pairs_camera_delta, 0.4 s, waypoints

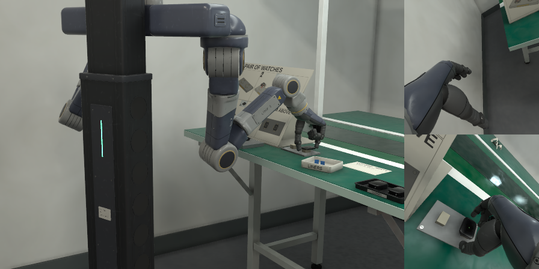R 351 37 1689, -1 98 21, 88 -9 47, 38, tips 15 10 124, 15 83 125, 6 44 74, -10 40 66, -21 39 59. L -280 -149 2010, 0 98 20, -58 16 -79, 96, tips 15 12 123, 21 -106 124, 4 -106 125, -13 -107 122, -28 -104 102. Base. Camera 411, 0 -98 -21

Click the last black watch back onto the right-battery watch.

R: position x=+1 y=+1 z=+1 grip=-8 thumb thumb_x=+0 thumb_y=+8 thumb_z=+0 index index_x=+0 index_y=-9 index_z=+0 middle middle_x=+0 middle_y=+0 middle_z=+0 ring ring_x=+0 ring_y=+0 ring_z=-1 little little_x=+0 little_y=+0 little_z=+0 | L: position x=+0 y=+0 z=+0 rotation rx=-0.1 ry=+0.0 rz=+0.0 | base forward=+0 left=+0 turn_left=+0.0
